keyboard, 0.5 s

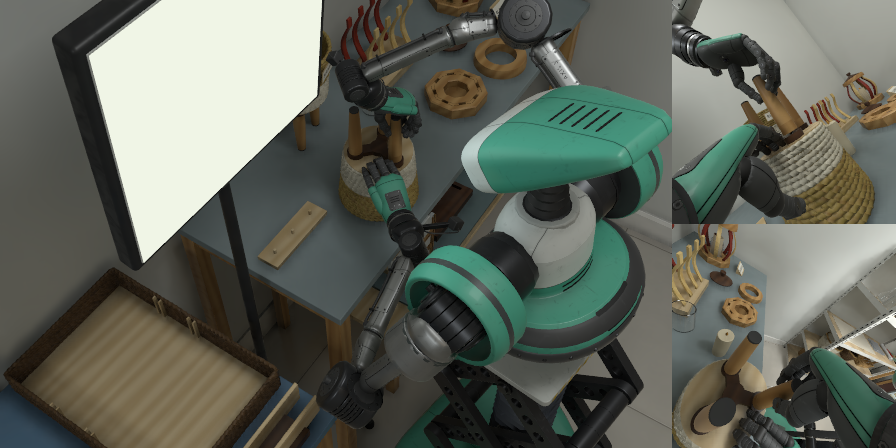R 68 1262 1250, 1 100 0, 87 -1 50, 15, tips 14 32 124, 21 62 125, 4 63 125, -12 58 122, -27 61 109. L 54 1391 1206, -17 65 74, 24 75 -61, 78, tips 15 0 124, 22 -93 125, 5 -94 125, -12 -94 121, -28 -95 107. Base. Camera 1506, -3 78 62, 100 4 0

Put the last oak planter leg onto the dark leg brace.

R> d1 i1 e23 x15 thumb 1 0 0 middle 0 -1 -1 L> x15 index -1 0 0
